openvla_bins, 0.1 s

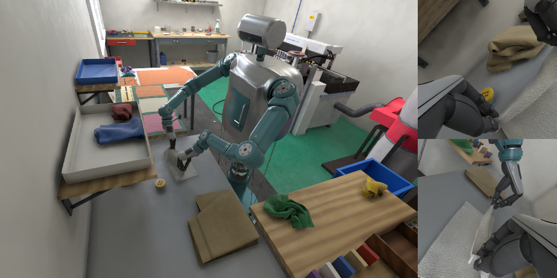R -223 49 1210, -7 82 57, 31 56 -77, 0, tips 16 35 126, 21 50 125, 7 48 125. L -139 155 1078, -17 81 56, 91 -8 40, 0, tips 13 -37 125, 22 -48 125, 2 -49 125. Base. Camera 860, 7 -80 -59

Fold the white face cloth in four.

133 130 133 128 126 126 0 128 128 128 128 128 128 128 128 128 133 130 133 128 126 127 0 128 128 128 128 128 128 128 128 128 128 128 128
